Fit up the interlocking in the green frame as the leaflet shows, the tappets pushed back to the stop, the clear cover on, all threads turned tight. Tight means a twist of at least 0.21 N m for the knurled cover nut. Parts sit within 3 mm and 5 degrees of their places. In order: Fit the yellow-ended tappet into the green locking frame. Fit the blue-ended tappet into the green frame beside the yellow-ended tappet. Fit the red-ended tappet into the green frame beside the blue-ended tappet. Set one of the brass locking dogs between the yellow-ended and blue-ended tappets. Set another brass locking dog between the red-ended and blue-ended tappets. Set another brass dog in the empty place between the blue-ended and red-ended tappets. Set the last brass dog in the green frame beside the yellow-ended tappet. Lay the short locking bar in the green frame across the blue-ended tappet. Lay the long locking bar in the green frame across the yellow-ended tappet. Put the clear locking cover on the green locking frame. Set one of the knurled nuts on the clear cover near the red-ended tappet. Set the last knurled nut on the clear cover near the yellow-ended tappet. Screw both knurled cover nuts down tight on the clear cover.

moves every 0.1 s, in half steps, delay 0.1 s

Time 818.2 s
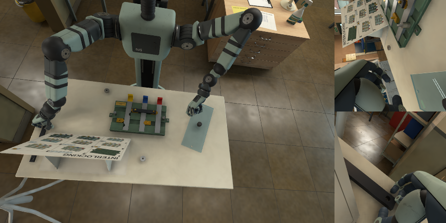C565 R362732317499597474400500504019t514517590i514561591m505536562r492534556e409631365 L564699336528577442590500544018t514482591i514439592m505464562r492466555e599605407

hold
hold
hold
hold
Rt500503500i500497500
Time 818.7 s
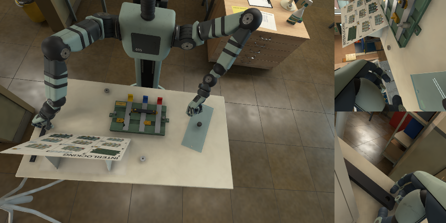C565 R362732317499597474400500504019t514517591i514561591m505536562r492534556e409631366 L564699336528577442590500544018t514482591i514439592m505464562r492466555e599605407

Rt500505500i500495500
hold
R500500502i500495500
Ri501495500
Rt501502500i501495500
